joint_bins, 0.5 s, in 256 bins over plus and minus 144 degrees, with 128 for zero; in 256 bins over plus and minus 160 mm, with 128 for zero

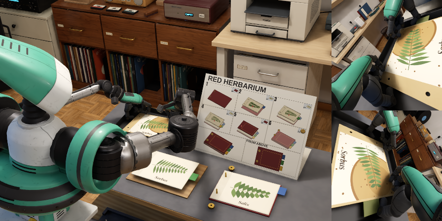R joints 82 25 -86 55 96 -46 -35, 666 -98 19, 5 -5 -100, 57 82 -1, 28, tips 18 17 106, 16 78 107, 6 44 74, -10 40 66, -21 39 59. L joints 64 22 -55 57 73 -48 -26, 672 79 5, 6 -12 -99, -71 69 -13, 28, tips 17 -18 106, 16 -78 108, 6 -44 74, -10 -40 66, -21 -39 60. Torso joints 237. Base. Camera -675 -848 1131, 71 42 -56, 47 -88 -7

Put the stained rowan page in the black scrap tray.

128 129 128 129 128 128 127 71 127 127 128 128 128 128 128 128 128 128 128 128 128 128 128 128 128 128 128 128 128 128 76 128 129 129 128 128 128 128 128 128 128 128 128 128 128 128 128 128 128 128
